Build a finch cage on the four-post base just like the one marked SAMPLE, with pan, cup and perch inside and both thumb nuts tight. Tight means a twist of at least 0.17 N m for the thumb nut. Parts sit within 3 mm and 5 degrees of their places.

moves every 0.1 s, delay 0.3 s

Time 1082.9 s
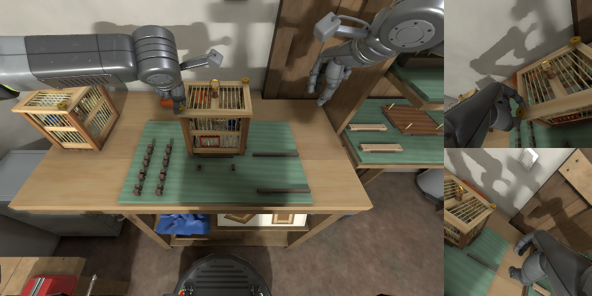C552 R557567343500600500500500600030t515524625i524569625m506569625r490540566l479539560e623528273 L470584353500600504526504404003t502467625i528442626m507455570r490459562l479459556e401533300 E500550

Lt511507500i489493500
Lt513507500i486494500
Lt511502499i490499499
Lt506494499i495506499
Lt503487497i500513497
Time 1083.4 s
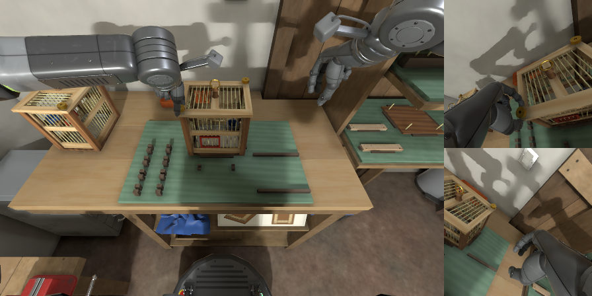C552 R557567343500600500500500600030t515524625i524569625m506569625r490540566l479539560e623528273 L470585353500600504526504404014t507473625i523435626m507455570r490459562l479459556e401533300 E500550

Lt501485497i501515497
Lt498486497i502514496
Lt498486497i503514496
Lt498485497i504514496
Lt498484496i504515495
Lt498484496i504515495
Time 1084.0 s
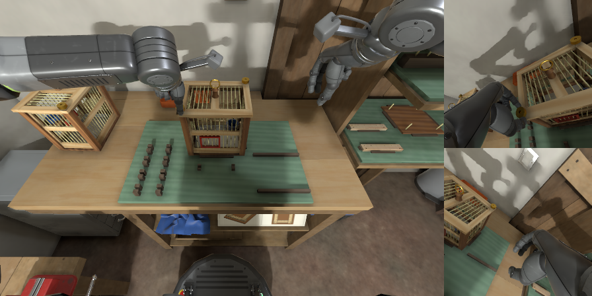C552 R557567343500600500500500600030t515524625i524569625m506569625r490540566l479539560e623528273 L470585353500600504526504404011t514472624i515438625m507455570r490459562l479459556e401533300 E500550

Lt498483497i503515495
Lt500482497i502516495
Lt502483498i500515496
Li498515496
Lt497499500i502500500
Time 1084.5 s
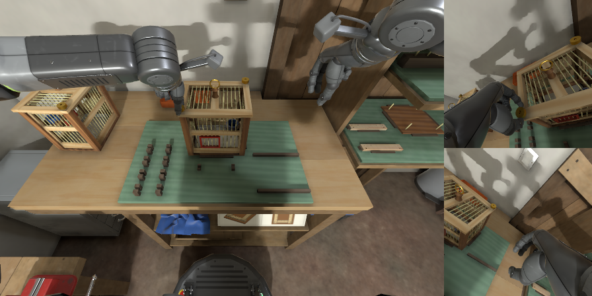C552 R557567343500600500500500600030t515524625i524569625m506569625r490540566l479539560e623528273 L470585353500600504526504404007t507470624i523440625m507455570r490459562l479459556e401533300 E500550

Lt496502500i504497500
Lt497503500i503496500
Lt502505500i498495500
Lt509508500i492493500
Lt514508500i487493500
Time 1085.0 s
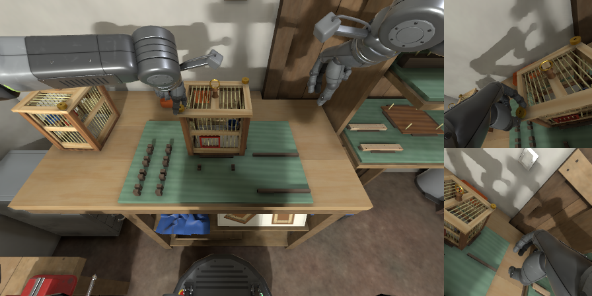C552 R557567343500600500500500600030t515524625i524569625m506569625r490540566l479539560e623528273 L470584353500600504526504404003t500467624i529442625m507455570r490459562l479459556e401533300 E500550

Lt512504500i488497500
Lt507497499i493503499
Lt503489498i498511498
Lt502485497i501515497
Lt499486497i502515496
